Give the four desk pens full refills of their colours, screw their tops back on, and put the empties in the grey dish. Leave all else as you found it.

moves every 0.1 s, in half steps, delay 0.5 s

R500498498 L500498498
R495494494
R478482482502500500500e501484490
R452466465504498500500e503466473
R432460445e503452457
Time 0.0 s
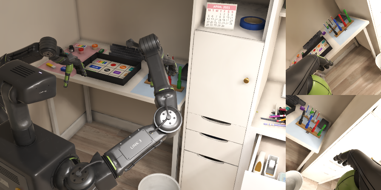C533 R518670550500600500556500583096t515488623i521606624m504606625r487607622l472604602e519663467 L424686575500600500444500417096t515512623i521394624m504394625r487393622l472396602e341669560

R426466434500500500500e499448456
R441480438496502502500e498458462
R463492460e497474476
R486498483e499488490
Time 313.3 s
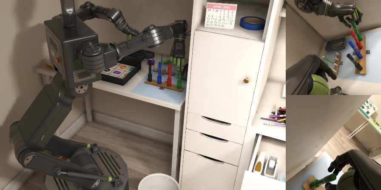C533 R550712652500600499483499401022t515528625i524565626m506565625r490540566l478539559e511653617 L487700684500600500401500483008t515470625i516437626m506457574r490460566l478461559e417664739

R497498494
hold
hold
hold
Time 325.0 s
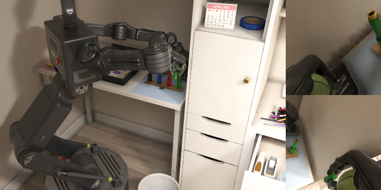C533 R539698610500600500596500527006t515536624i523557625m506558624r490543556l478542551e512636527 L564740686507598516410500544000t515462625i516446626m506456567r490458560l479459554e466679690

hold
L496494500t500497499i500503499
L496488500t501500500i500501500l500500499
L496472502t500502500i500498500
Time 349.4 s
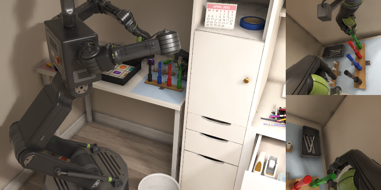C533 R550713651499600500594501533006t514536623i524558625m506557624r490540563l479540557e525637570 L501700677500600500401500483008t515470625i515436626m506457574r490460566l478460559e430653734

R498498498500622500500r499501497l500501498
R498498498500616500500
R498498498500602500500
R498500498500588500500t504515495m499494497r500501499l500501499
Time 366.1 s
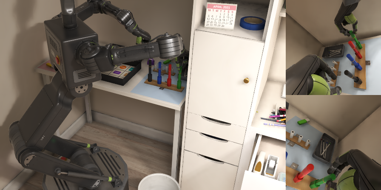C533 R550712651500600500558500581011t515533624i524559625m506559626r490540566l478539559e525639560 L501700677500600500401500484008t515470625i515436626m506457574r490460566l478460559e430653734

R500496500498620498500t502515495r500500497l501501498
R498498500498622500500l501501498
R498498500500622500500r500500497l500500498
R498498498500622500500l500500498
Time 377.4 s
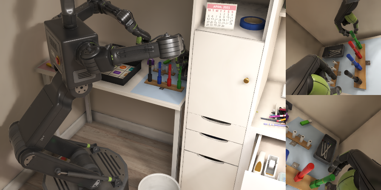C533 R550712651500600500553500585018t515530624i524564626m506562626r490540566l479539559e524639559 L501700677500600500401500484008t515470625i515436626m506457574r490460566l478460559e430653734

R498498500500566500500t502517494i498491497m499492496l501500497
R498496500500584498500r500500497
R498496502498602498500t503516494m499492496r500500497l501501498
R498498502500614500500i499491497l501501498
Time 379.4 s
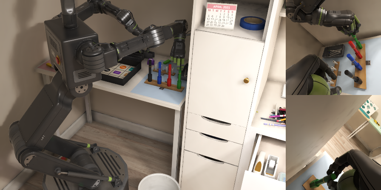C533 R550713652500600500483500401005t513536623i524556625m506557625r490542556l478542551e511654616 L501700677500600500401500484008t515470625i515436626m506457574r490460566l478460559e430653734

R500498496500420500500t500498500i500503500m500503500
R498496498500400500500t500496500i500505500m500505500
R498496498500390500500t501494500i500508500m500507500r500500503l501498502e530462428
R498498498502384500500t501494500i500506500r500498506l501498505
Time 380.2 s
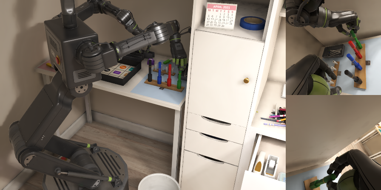C533 R550713651500600499547499412014t513532624i524561625m506561625r490543556l478542550e518642602 L501700677500600499401500484008t515470625i515436626m506457574r490460566l478460559e430653734

R496498498500454500500r500500502l501500503
hold
R498498500r500499501l500500501
Rl500500501
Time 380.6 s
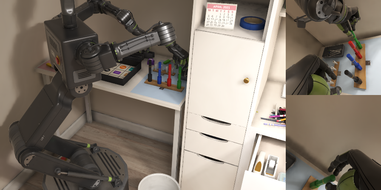C533 R550712652500600500598500481022t514529624i524565625m506565625r490540562l478539555e523637581 L501700677500600499401500484008t515470625i515436626m506457574r490460566l478460559e430653734

R500498498t501503500i499495500m500496500r500500501
R500498498500502500500
R500498500500504500500t501503501i500495500m500496501
R500498500500506500500t500503501i500495500m500496501
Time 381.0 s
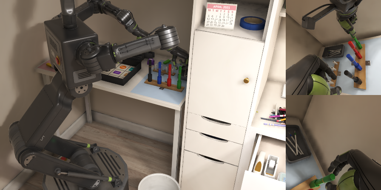C533 R550712652500600500599500513021t514529624i524565625m507565625r490541565l479539559e524636576 L501700677500600500401500483008t515470625i515436626m506457574r490460566l478460559e430653734

R498498500500506500500t500503500m500496500
R498498498500508500500t500502500i500499500m500499500
R498498498500534500500t501509497i499497498m500496498r500500499l500500499
R498498498500578500500t501515495i499493498m499493497r500500497l501500497e488504572
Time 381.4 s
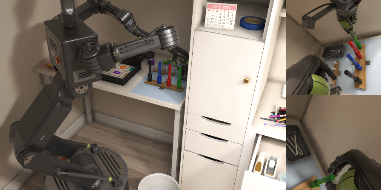C533 R550712651500600500599500512015t515531624i523561625m507562625r490540566l479539560e524637577 L501700677500600500401500483008t515470625i515436626m506457574r490460566l478460559e430653734

R498498500500608500500t502518494i498491497m499491496
R498498500500618498500t503517494r500500497l501501497
R498498498500620498500t505518494m500491496r500500497l501500497
R498498496500622500500t507518494r500500497l500500498
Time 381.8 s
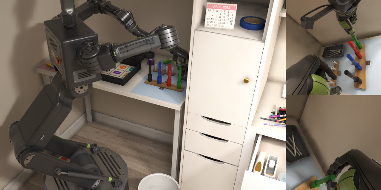C533 R550712651500600500600500504010t515533625i524558625m507559626r490540566l479539560e524637580 L501700677500600500401500484008t515470625i515436626m506457574r490460566l478460559e430653734

R498498496500614500500m499490495r500500497l500500498
R498498496500598500500
R497498494500588500500t512516494i499495498m499488494r500501497l500501498
R496496496500560500500e470530552
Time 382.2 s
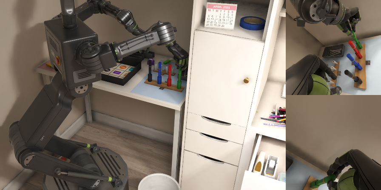C533 R550712652500600500574500433007t511535624i523556625m506559625r490540562l479539556e519642599 L501700677500600500401500483008t515470625i515436626m506457574r490460566l478460559e430653734

R496496496500526500500t516516495i499498499l500501498
Rt517516495m499487494r499501499
R496496496
Rt517515495r500501499l500501499
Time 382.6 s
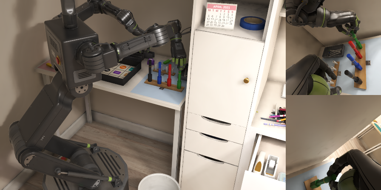C533 R551713652500600500503500400004t507537623i523553624m506559626r490540559l479539554e513652613 L501700677500600500401499484008t515470625i515436626m506457574r490460566l478460559e430653734

Rt513513496m499488494r500501499
R496498496500492500500t507506499i499499500m499494498
R496496496500480500500t500499500i500501500m500501500r500499501l500499501
R496486496502480500500t500497500i500503500m500503500r500499501e512488485
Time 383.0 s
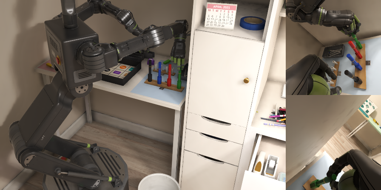C533 R550713652500600500484500401003t506538623i524552623m507560626r490541557l478541551e511653616 L501700677500600500401500484008t515470625i515436626m506457574r490460566l478460559e430653734

R496470496502488500500t501496500i500505500m501504500e509486489
R495450492500494500500t504487501i502515501m500512500r500499502l501499502e501470494
R497436490t507483501i501521500m500513499l501499504e495454494
R491430473t506487501i499516501m500509499r500499506l500499503e507440473
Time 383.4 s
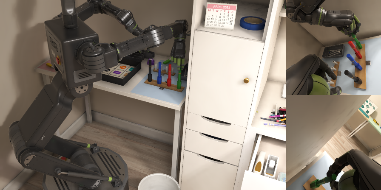C533 R550713652500600499488499401004t506538623i524552624m506560626r490542556l478542551e512652615 L501700677500600500401500484008t515470625i515436626m506457574r490460566l478460559e430653734

R481428454t504494501r500500504l500499505e516426442
R478440446t502498501i499501501r500500503e515432436
R479456452t502500500r500500502l501500503e510452449
R487474469r500500502
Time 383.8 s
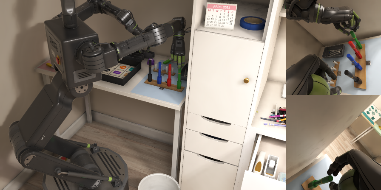C533 R550706651500600500495500400024t508528623i525564624m507570626r490541558l478540553e513646612 L500700677500600500401500484008t515470625i515436626m506457574r490460566l478460559e430653734

Rt501500500r500500502
R498498498r500500502l500500501
hold
R498498498
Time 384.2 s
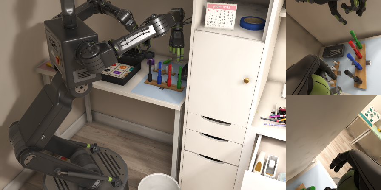C533 R546692643501600500496500400042t514518625i524575625m507575625r490540563l478539558e516631600 L501700677500600500401500484008t515470625i515436626m506457574r490460566l478460559e430653734

hold
hold
hold
hold
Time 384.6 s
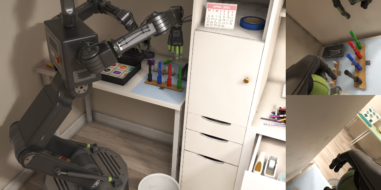C533 R545690640500600500496500400042t515518624i524575625m507575625r490540566l479539559e516630599 L501700677500600500401500483008t515470625i515436626m506457574r490460566l478460559e430653734

hold
hold
hold
hold
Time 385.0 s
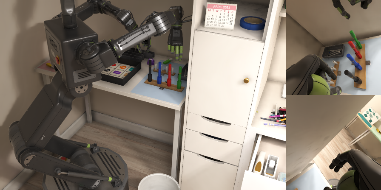C533 R545690640500600500496500400042t515518624i524575625m507575625r490540566l479539560e516630599 L501700677500600500401500484008t515470625i515436626m506457574r490460566l478460559e430653734

hold
hold
hold
hold
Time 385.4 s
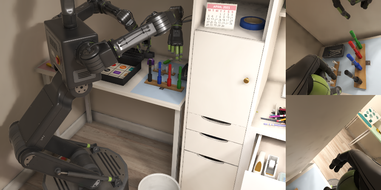C533 R545690640500600500496500400042t515518624i524575625m507575625r490540566l479539560e516630599 L501700677500600500401500484008t515470625i515436626m506457574r490460566l478460559e430653734

hold
hold
hold
hold
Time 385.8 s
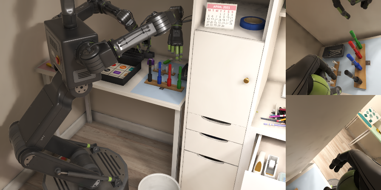C533 R545690640500600500496500400042t515518624i524575625m507575625r490540566l479539560e516630599 L501700677500600500401500484008t515470625i515436626m506457574r490460566l478460559e430653734

done
